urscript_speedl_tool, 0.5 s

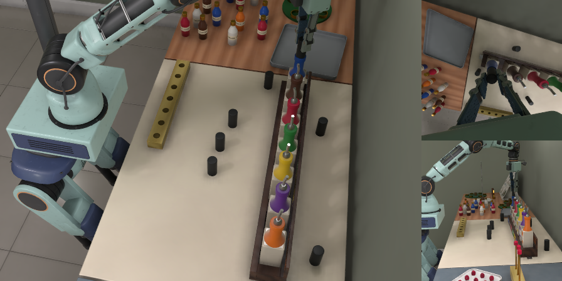R 249 876 1064, 1 100 1, 32 0 -95, 25. Base. Camera 1903, 0 77 63, 100 0 0

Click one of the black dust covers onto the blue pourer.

speedl(in_tool([0.001, 0.000, -0.013, 0.00, 0.00, 0.00]), a=5)
rq_move(255)
set_base([0.000, 0.000, 0.000])
